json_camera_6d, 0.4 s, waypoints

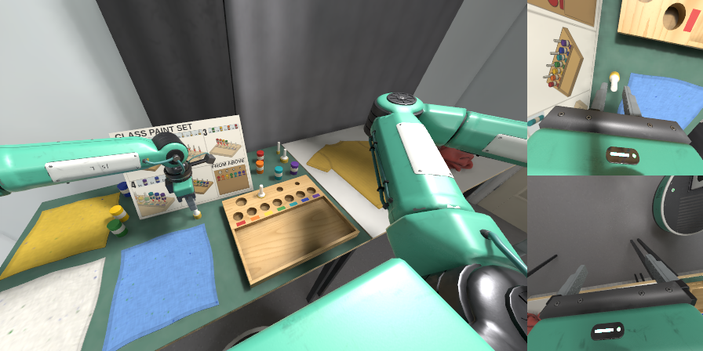R 618 156 411, 0 75 66, -92 26 -29, 110. L -235 89 579, 0 74 67, 39 62 -68, 29. Base. Camera 532, 0 -75 -66
{"right": {"position": [0.618, 0.156, 0.411], "rotation": [0.389, 0.609, -0.691, -0.921, 0.256, -0.293], "gripper": 0.110}, "left": {"position": [-0.235, 0.089, 0.579], "rotation": [0.919, -0.264, 0.292, 0.393, 0.621, -0.678], "gripper": 0.029}, "base": [0.000, 0.000, 0.000]}

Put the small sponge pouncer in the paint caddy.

{"right": {"position": [0.618, 0.156, 0.412], "rotation": [0.389, 0.609, -0.691, -0.921, 0.257, -0.292], "gripper": 0.110}, "left": {"position": [-0.235, 0.104, 0.594], "rotation": [0.922, -0.262, 0.286, 0.388, 0.616, -0.686], "gripper": 0.029}, "base": [0.000, 0.000, 0.000]}
